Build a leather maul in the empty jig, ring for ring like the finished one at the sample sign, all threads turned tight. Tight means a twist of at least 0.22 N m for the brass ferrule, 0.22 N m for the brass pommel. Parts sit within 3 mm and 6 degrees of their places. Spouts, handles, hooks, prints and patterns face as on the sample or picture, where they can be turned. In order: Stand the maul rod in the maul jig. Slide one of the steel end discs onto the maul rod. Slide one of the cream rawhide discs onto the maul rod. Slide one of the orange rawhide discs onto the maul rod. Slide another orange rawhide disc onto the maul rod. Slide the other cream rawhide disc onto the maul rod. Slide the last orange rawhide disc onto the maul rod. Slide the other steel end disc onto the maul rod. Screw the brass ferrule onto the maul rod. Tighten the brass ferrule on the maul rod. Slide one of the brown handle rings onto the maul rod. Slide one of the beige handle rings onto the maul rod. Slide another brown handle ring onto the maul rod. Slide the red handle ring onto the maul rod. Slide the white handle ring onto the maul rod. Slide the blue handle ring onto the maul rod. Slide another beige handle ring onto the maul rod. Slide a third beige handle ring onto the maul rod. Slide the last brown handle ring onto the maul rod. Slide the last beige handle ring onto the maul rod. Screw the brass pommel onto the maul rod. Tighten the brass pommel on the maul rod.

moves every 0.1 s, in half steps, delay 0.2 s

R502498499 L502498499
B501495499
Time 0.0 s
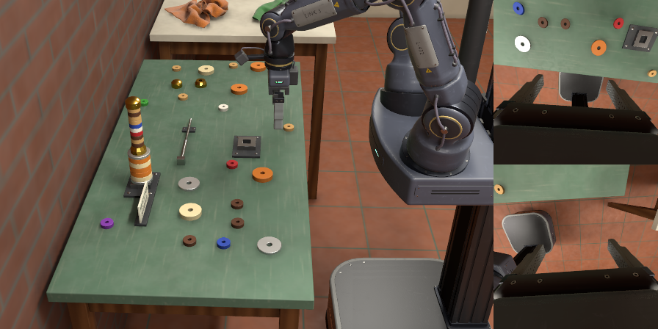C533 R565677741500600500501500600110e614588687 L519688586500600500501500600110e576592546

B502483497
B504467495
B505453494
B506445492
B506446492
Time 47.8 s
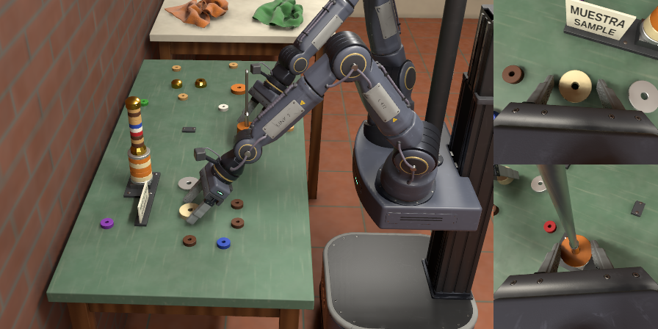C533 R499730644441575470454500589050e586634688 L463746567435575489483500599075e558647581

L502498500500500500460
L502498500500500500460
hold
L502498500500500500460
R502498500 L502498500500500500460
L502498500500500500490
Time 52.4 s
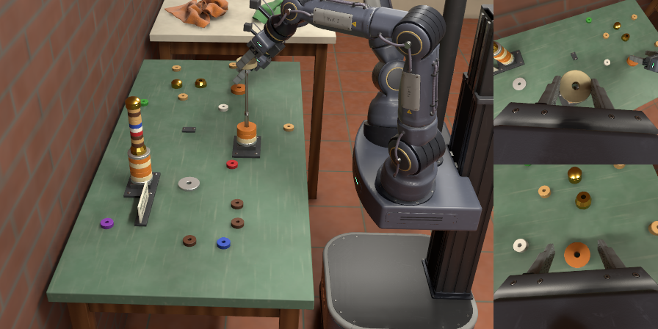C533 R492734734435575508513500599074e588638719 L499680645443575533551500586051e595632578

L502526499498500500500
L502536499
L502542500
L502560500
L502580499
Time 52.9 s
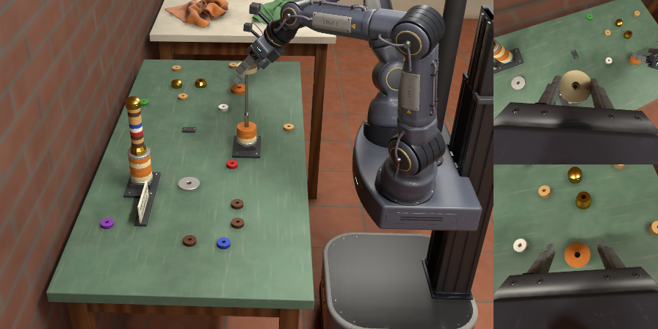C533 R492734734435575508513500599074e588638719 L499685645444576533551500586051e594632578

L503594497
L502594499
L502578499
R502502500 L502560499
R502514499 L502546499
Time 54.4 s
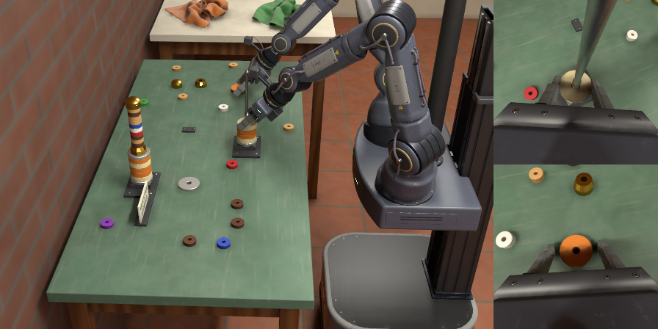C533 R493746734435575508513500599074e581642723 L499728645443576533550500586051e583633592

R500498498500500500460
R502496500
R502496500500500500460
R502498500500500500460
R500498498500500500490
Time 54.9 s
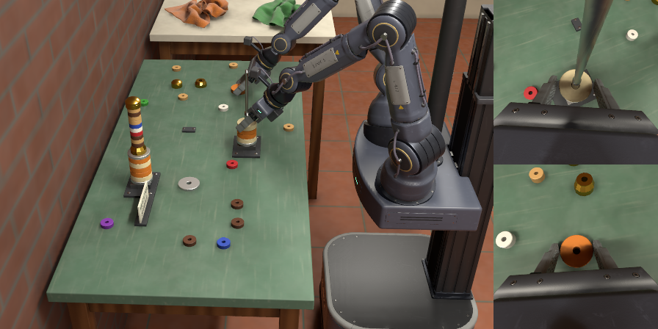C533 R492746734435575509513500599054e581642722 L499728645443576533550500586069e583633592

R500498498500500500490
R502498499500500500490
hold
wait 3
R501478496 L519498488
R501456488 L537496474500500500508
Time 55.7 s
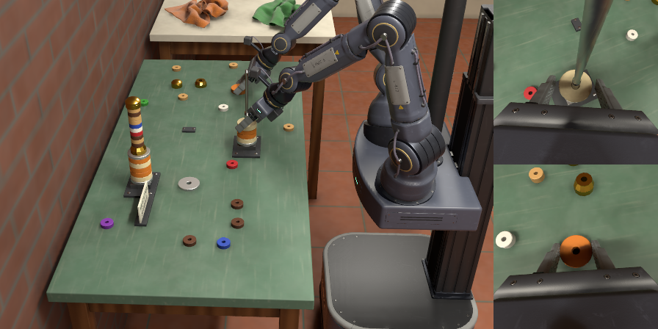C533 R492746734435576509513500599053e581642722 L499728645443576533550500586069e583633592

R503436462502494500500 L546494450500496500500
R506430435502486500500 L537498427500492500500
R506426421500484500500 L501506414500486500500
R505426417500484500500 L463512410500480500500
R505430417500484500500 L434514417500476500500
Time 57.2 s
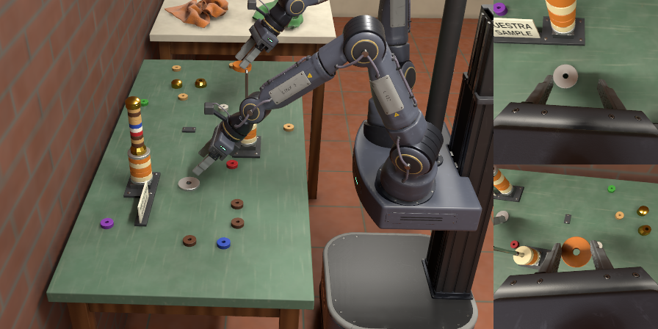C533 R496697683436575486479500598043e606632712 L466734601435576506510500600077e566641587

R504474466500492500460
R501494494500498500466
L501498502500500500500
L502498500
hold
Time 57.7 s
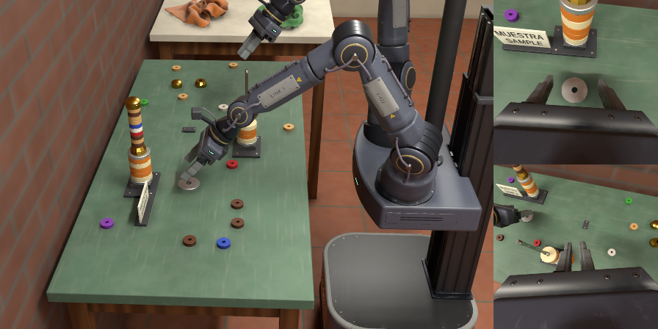C533 R497687670437576481470499595005e606632711 L460734598434575503505500600077e561644588

hold
R503512497498490501540
R501528494498480501540
R502542492495472503540
R502550490495466503540
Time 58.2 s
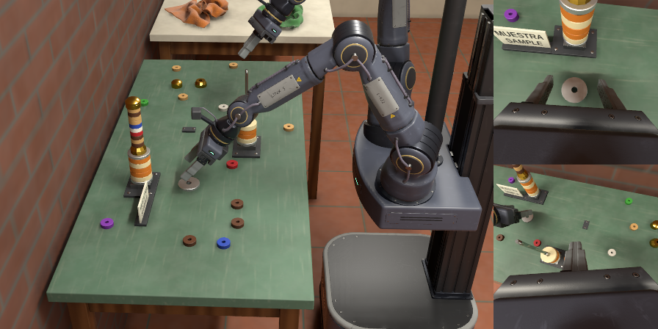C533 R497688670438575479468500595000e606632711 L460734598435576503505500600077e561644588

R502550490495464503540
R503550488495464503540
R503552488495464503540
R503552488495464505500
R504552491493464504500
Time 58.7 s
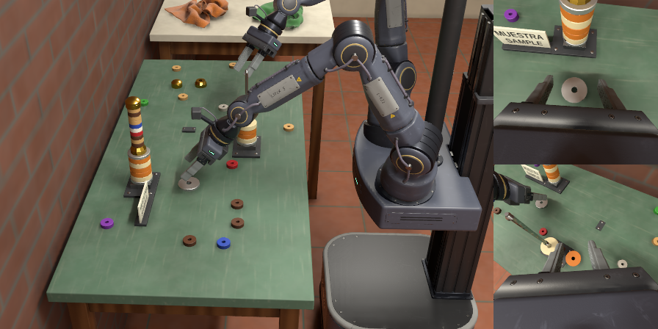C533 R497700667445573459442503581049e601633712 L460734598434576503505500600077e561644588

R504550491493464504500
R504550491495462505500
R505550489495462505500
R506550491495464503500
R506550491495464503500
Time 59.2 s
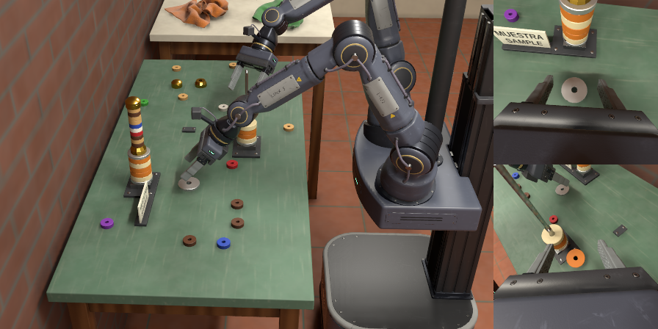C533 R497715665460568439419504558075e588636714 L460734598434575503505500600077e562644588

R506550491493464504500
R506550493493466504500
R505544495495470503500
R505534495497476503500e457526497
R503516497500488502500
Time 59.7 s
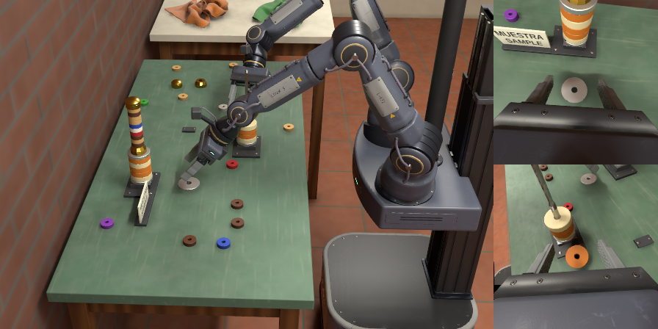C533 R498728663480563425404504529075e572644717 L460734598434576503505500600077e562644588

R502504499500496500500
hold
hold
R501514496500500502500
R502530492
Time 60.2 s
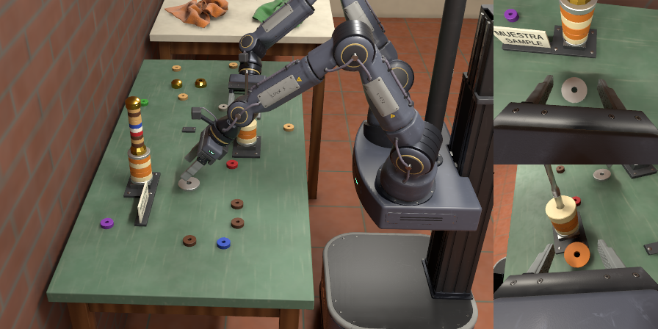C533 R499733662488562423402503518075e567648717 L460734598434576503505500600077e562644588

R502540490500500502500
R502536492500502502500
R501532494500502502500
R503526495
R503514497
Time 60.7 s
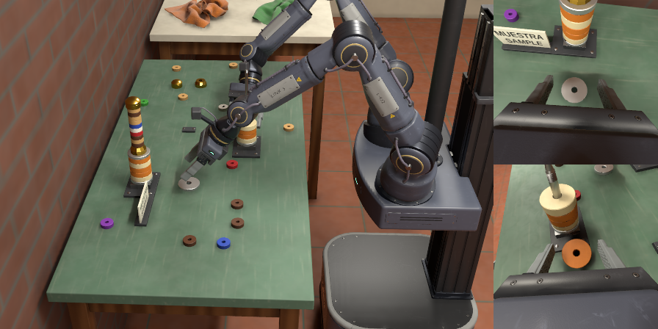C533 R499740661487562422402502518075e563651718 L460734598435576503505500600077e562644588

hold
hold
R500498500500500500460
R500498500500500500460
R502500500500500500460
hold
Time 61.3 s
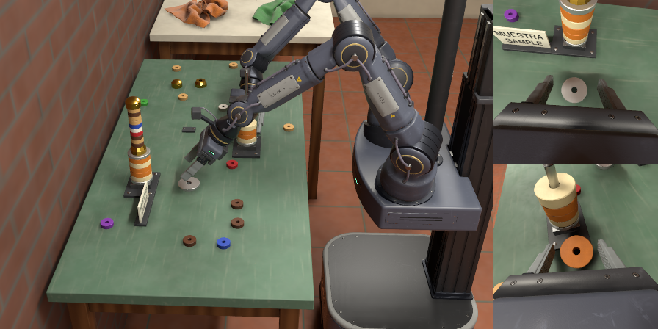C533 R499744660487561422402502518075e561652718 L460734598434576503505500600077e562644588

hold
R500498498500500500460
R500498498500500500490
R502498499500500500460
R502498500500500500490
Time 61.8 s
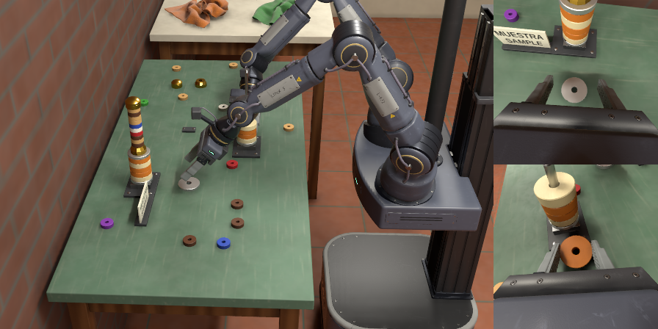C533 R499744660487561422402502518051e561652718 L460734598434576503505500600077e562644588

R502498500500500502490
R500498500500500502490
R502498500500500500500
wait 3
R501480502
R500456506
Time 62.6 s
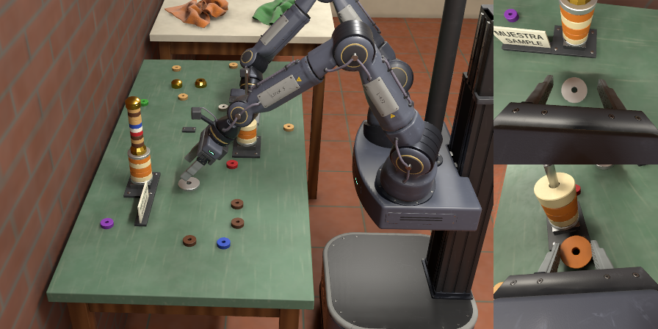C533 R499744660487561422402502518051e561652718 L460734598435576503505500600077e562644588

R502428509502508500500
R502410509502518499500
R501398504505526497500
R499398504505530495500
R500398502507532496500
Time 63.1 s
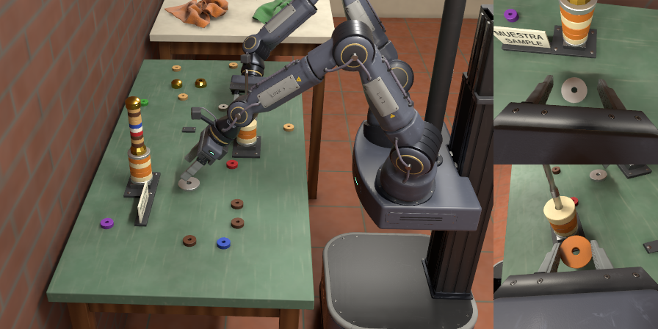C533 R499731662482562424403502524051e570646717 L460734598435576503505500600077e562644588

R499398504507532498500
R500394502505532497500
R499398504505532495500
R499398504505534495500
R500398502507534496500
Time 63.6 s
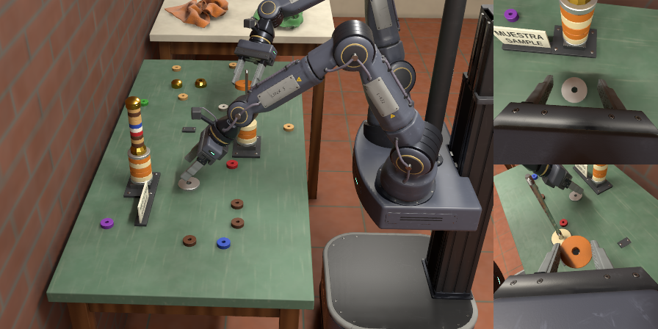C533 R498704663464567435414503551051e591636715 L460734598435576503505500600077e562644588

R502408492507534496500
R502422476505536495500
R504446452505536497500
R506468429507534498500
R506488421505532497500e486490451
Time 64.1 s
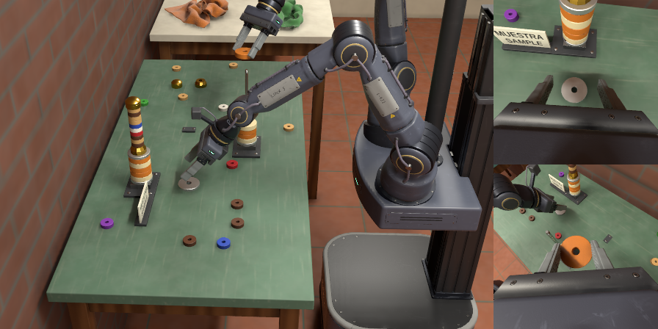C533 R498680661450572453433502574051e602633714 L460734598434576503505500600077e561644588

R505502431505528497500
R505516454502518499500
R503522478
R503516495
R502506499
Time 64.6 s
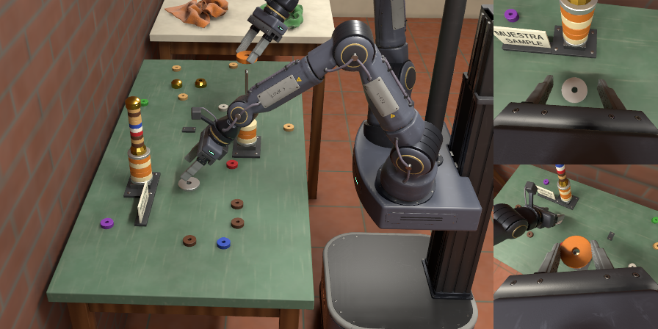C533 R499677644441575470454499589051e600631704 L460734598434576503505500600077e561644588

hold
hold
R502508500500500498500
R501516502
R502518500
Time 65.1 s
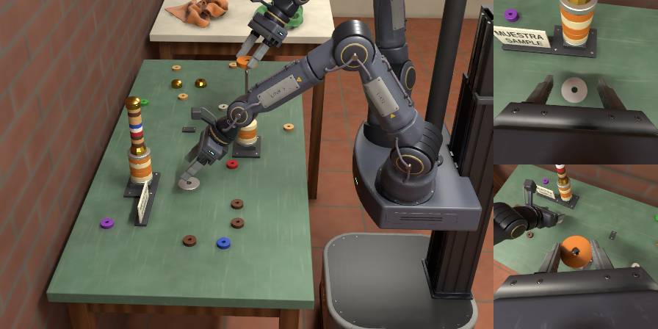C533 R499680643441575470455500589051e599631703 L460734598435576503505500600077e561644588

R504512501
R504510501
R502508500
hold
hold
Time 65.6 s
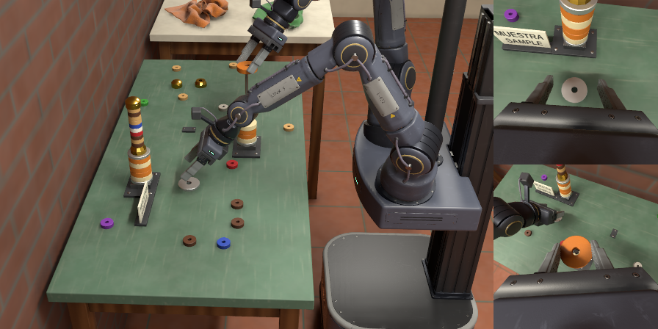C533 R499684644442576470455500589051e599631703 L460734598434576503505500600077e561644588

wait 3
R504498501
hold
hold
R502500500
hold
R502502500
R502518500
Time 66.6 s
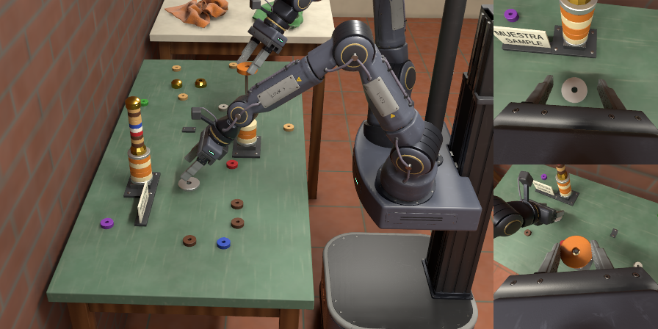C533 R499684644442576470455500589051e599631703 L460734598435576503505500600077e561644588

R502542500
R502570500
R502592500
R502598500
R501592502 L500502500
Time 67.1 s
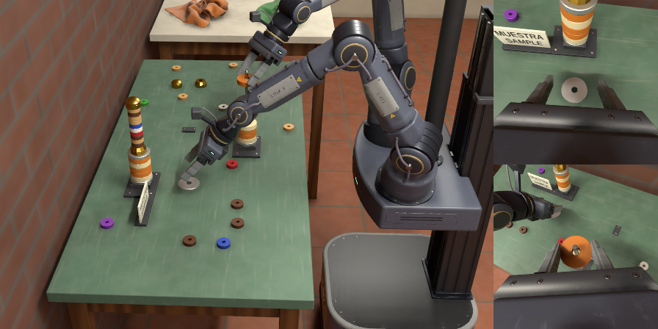C533 R499696644442576470455500589051e598631702 L460734598435576503505500600077e561644588

R504570501 L500514500
R504550501 L501528502
R504544501 L502538500
R502548500 L502538500
R502544500 L502534500
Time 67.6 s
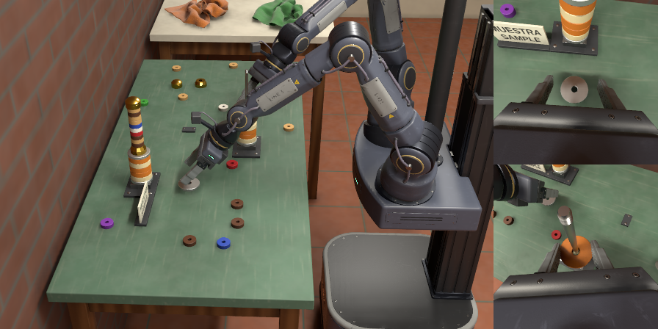C533 R499715644442576470455500589051e592632697 L460739598434575503505500600077e560645589

R507542504 L502524500
R498524500 L500516498
R502504500
hold
R504500501500500500518 L501496502500500500460
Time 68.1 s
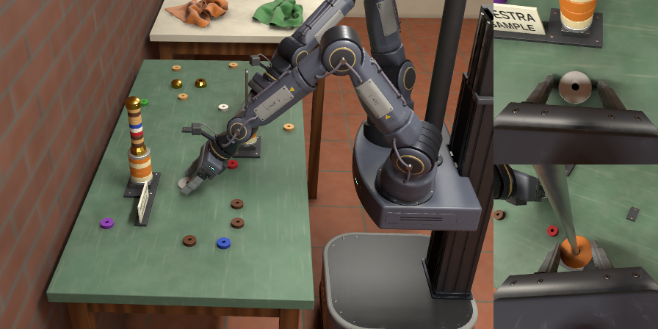C533 R499724644442576470455500589051e588633693 L460746598435576503505500600077e556648591

L501496502500500500460
L501498502500500500460
L502498500
L502498500500500500460
L500498500500500502460
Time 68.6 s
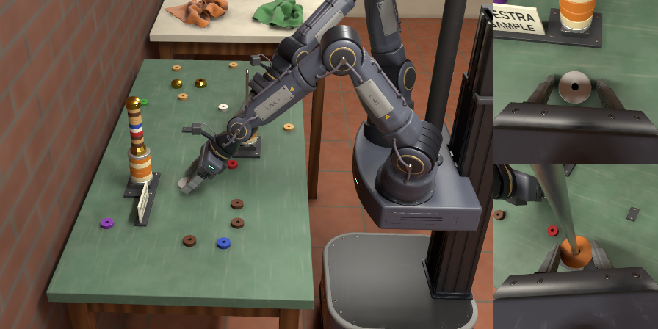C533 R499724644442575470455500589058e588633693 L460746598435576503505500600067e556648591

L500498500500500502490
L502498500500500500490
L502498500500500500490
hold
hold
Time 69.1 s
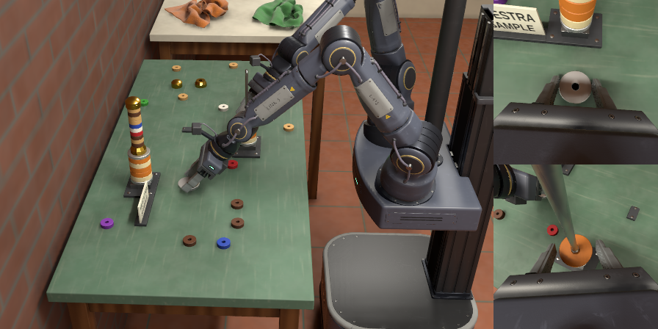C533 R499724644442576470455500589069e588633693 L460746598434575503505500600056e556648592

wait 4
R502498500
hold
hold
R522496510 L503476503
R541494525500502500492 L508452508
R547492551500504500500 L521426524500506500500
R534496577500508500500 L533416539500514500500
R501504593500514500500 L539408549500516500500
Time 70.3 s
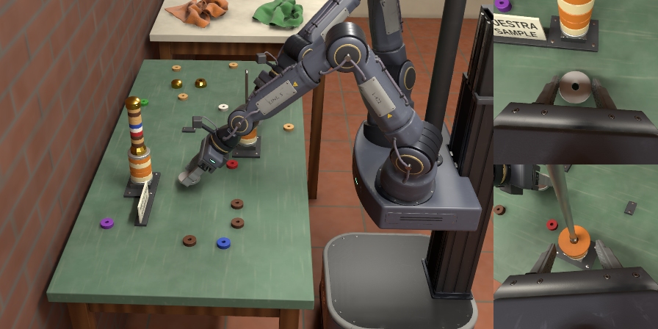C533 R504723647441576471455500589068e592632695 L461739599434575503505500600056e558646591

R469510599500518500500 L543410552500516500500
R447512602500518500500 L543410552500516500500
R445510602500518500500 L544408552502518500500
R446510600500518500500 L544408552502518500500
R448510600500518500500 L543410550500516500500
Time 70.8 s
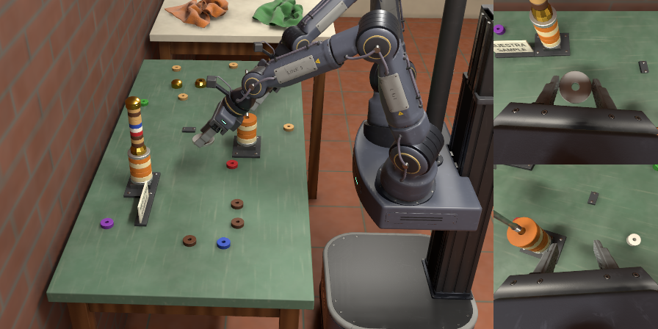C533 R499725672438576478467501595061e594633706 L471716612436575512519500598056e574637585

R445512602502520500500 L543408552500516500500
R448512600502520500500 L543410552500516500500
R448510598500518500500 L545412551500516500500
R448510600500518502500 L546414553500518500500
R448510598500518502500 L549420558500518500500
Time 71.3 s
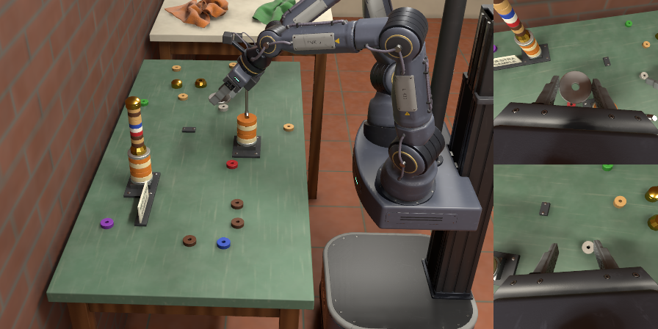C533 R485729699436576490484500599061e586637712 L482693626438575522534500594056e587633579

R448510598500518500500 L553428561500518500500
R449510603500518500500 L556456564500516500500
R448510600502518500500 L553484561502514500500
R448510598502520500500 L537510542
R451510595501518502500 L520520519500504500500
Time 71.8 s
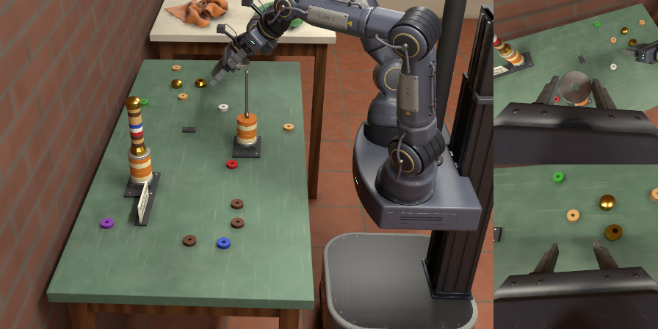C533 R471732725435576499500501600061e575643720 L495676641442576531548500588056e592632577

R462508575500514502500 L507516504500502500500
R474504553500510500500 L504506501
R487500528
hold
hold
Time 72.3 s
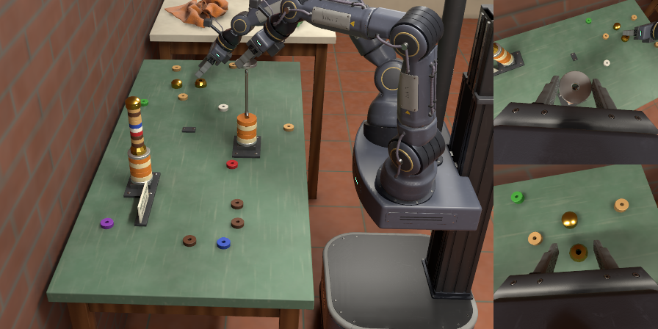C533 R460734745435576508513500599061e566652725 L499680646443575533551500586056e593632577

hold
hold
R500498498
L501498496
R501498496
L503498497
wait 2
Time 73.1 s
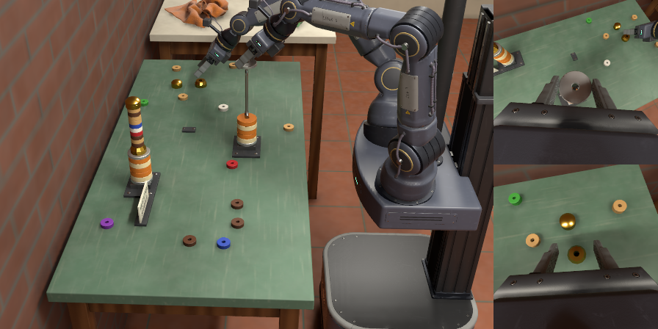C533 R460734745435576508513500599061e565652725 L499680646443575533550500586056e593632577

L502512499
L502526499
L503536497
L503542497
L502562499
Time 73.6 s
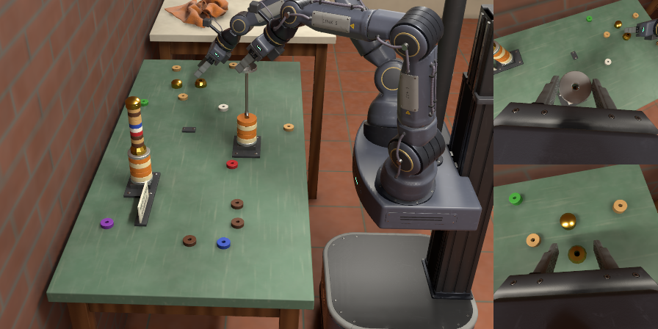C533 R460734745435576508513500599061e565652725 L499684645443575533551500586056e593632577

L502580500
L502594499
R500500500 L503592497
R502514500 L502576499
R502530499 L502558499
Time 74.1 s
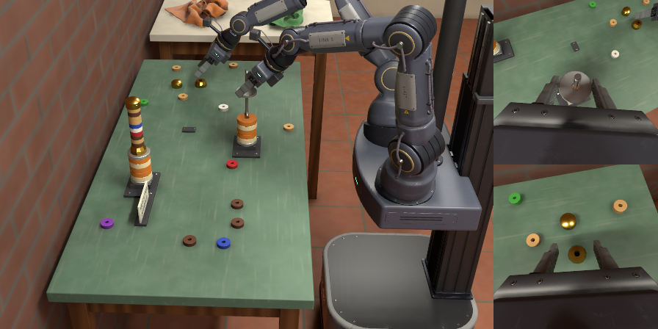C533 R460734745435576508513500599061e565652725 L499704645443575533550500586056e590632579

R502536499 L502542499
R500534498 L502538499
R502530500500502502500 L502532499
R502526499 L502526499
R502516499 L504514499
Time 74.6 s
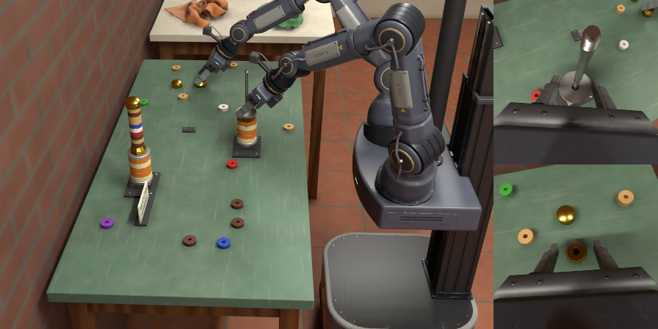C533 R459742745435576508513500599061e562655726 L499718645443575533550500586056e586633584

hold
hold
R500498498502500500460 L502502499500500498515
R500498498502500500460
R502498499500500500460
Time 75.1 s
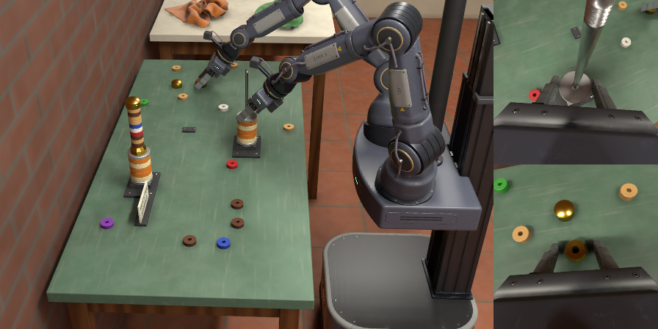C533 R460745745435575509514500599061e561657727 L499720645443575533551500586056e585633586

hold
R502496499500500500460 L502500499500500500500
R500496498500500500460
hold
hold
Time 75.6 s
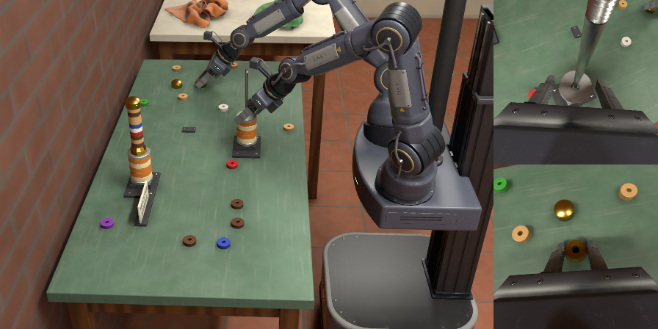C533 R460746745435576509513500599038e561656726 L499721645443575533551500586071e584633586

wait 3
R504476493500498500500 L517490488
R508454484500494500500 L536480478500500500460
R517434457500482500500 L560466466500498502460
R524432430500470500500 L574458461501498502460
R530430415500462502500 L583450457501496502500
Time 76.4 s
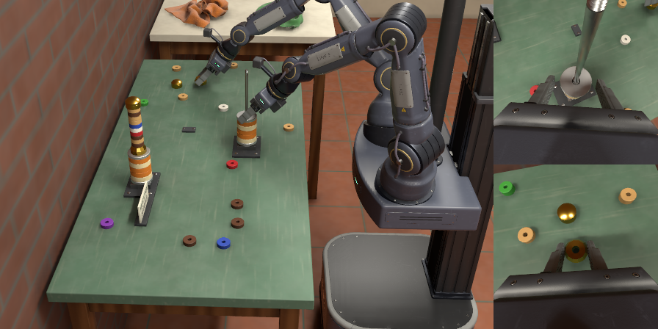C533 R460741744435576507512500599038e563654726 L502719643443575533550500586071e588632583

R533434411500462502500 L583446457501496502463
R535436410500462500500 L583444459501496504500
R534434405500460500500 L585444459501494504500
R534432405500460500500 L582444461503494505500
R536434408500460500500 L578446462
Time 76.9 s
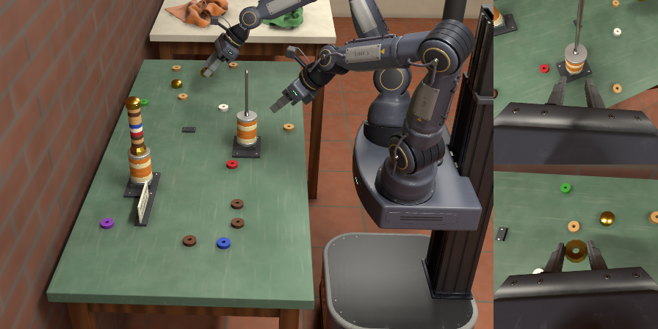C533 R467724723435575487481500598038e576647728 L523706633440573533548500588031e608635560

R536434408500460500500 L564456469501496502500
R535434410500460500500 L544470480
R535434412500462500500 L523484491
R538432408500460500500
R537434410500460500500
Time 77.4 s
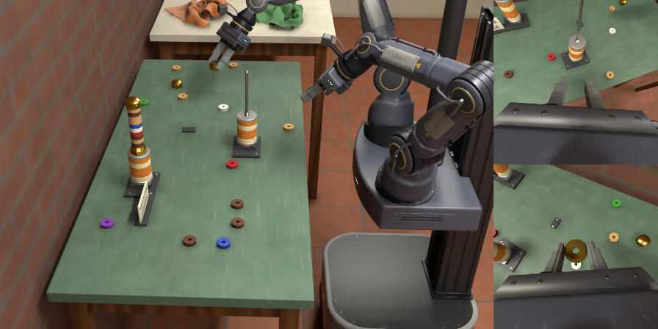C533 R476707699444576466447500585038e584643727 L540695625437571531544500590030e619647540

R537436412498462500500
R539434413498462500500
R539434413500460500500
R537440419500462500500
R537444419500462502500
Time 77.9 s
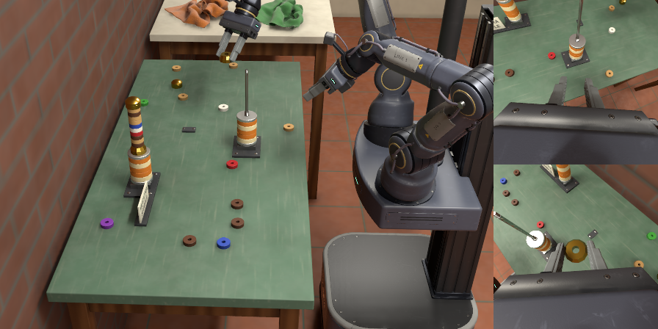C533 R486690675460576448421500561038e585641725 L541694624437571531544500590030e619648539

R536452424498466501500
R534460424498468500500
R534478422500468500500
R534494424500470500500
R526510447500482500500
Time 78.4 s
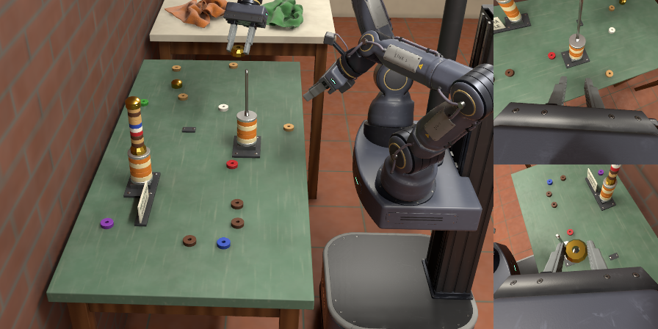C533 R495677654479575438405500532038e579642721 L541694624437571531544500590030e619648539

R515520473500492500500
R506516493
R502506500
hold
hold
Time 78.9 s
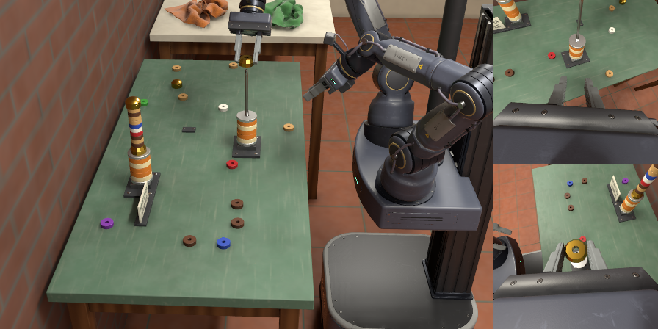C533 R500679642489576436402500517038e575643718 L541694624437571531544500590030e619648539

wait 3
R501498502 L503498503
hold
R503498503
hold
hold
R502512500
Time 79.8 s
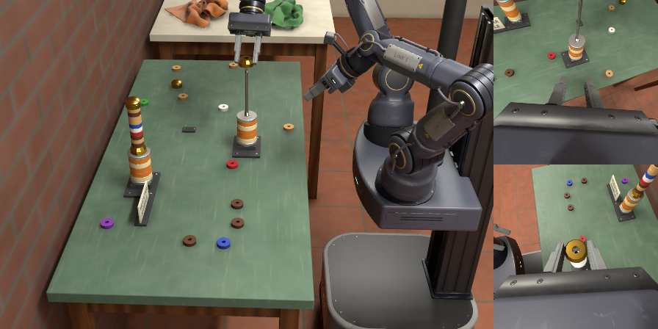C533 R500680643488576436402500518038e575643718 L541694624437571531544500590030e619648540

R502526500
R502538500
R502542499
R502562499
R502584500
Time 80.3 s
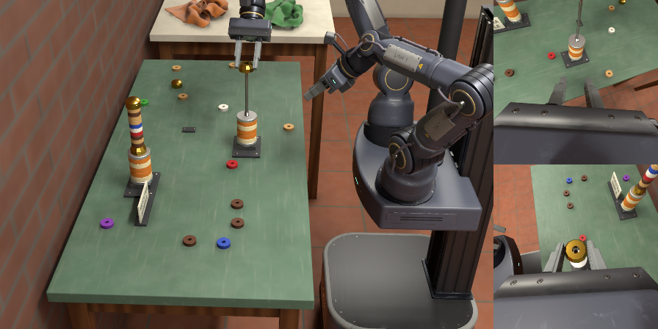C533 R500685643488576436402500518038e575643719 L541694624437571531544500590030e619648540

R501596502
R504592501
R504578501
R502558500
R501540502
